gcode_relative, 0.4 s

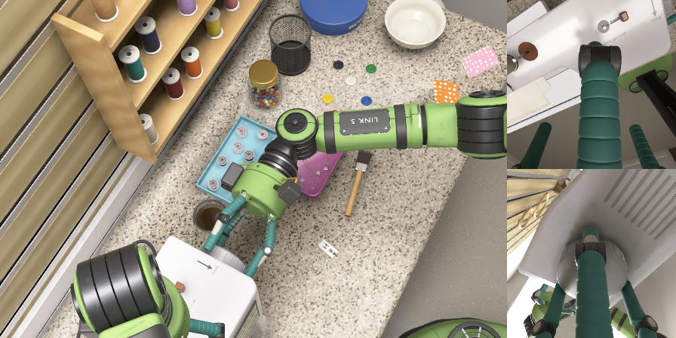R 546 94 243, 0 100 0, -40 0 -92, 72. L 511 247 410, 0 0 -100, 0 -100 0, 102. Camera 303 310 1218, 26 -34 -91, -87 -49 -6

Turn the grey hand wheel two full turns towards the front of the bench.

T1 G91 G1 X0.0 Y0.0 Z0.0 A0.1 B-0.2 C0.0 S102.0
